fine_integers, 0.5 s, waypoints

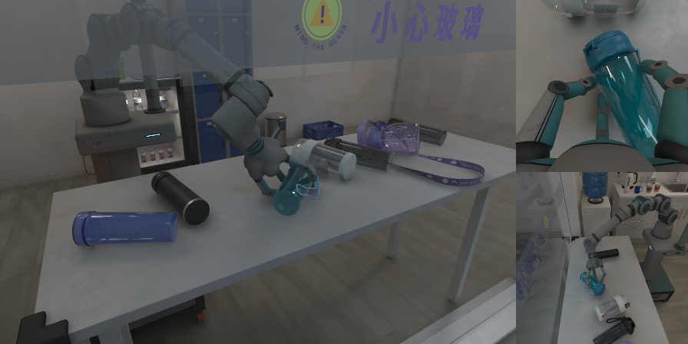R 611 412 38, -17 62 -76, 95 -10 -30, 65, tips 0 -21 180, 71 41 180, -19 12 180. Camera 1314 -37 434, -82 42 -40, 46 89 -2
61085,41214,3842,-19250,-15550,-3583,6454,0,-2093,17989,7149,4120,18016,-1913,1235,17967

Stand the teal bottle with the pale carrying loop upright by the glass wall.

59293,37603,3864,-15652,-18855,-1799,4974,0,-2103,17927,6693,3876,18070,-1448,1198,17790
